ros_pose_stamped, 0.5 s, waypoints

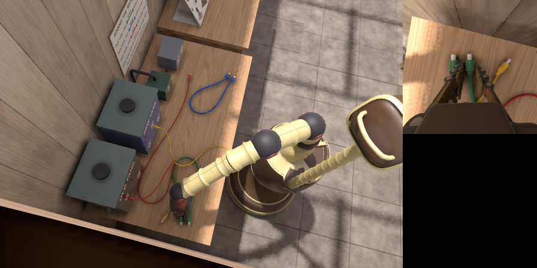R 418 579 25, -13 22 -97, 88 47 -1, 30. Base. Camera 347 668 1454, 11 -35 -93, -90 -43 5
pose: {position: {x: 0.4182, y: 0.5789, z: 0.0253}, orientation: {x: -0.510, y: -0.850, z: -0.062, w: 0.115}}
gripper: {position: 0.0295}
base: {forward: 0.0000, left: 0.0000, turn_left: 0.000}

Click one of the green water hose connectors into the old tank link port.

pose: {position: {x: 0.4188, y: 0.5793, z: 0.0252}, orientation: {x: -0.510, y: -0.850, z: -0.063, w: 0.115}}
gripper: {position: 0.0000}
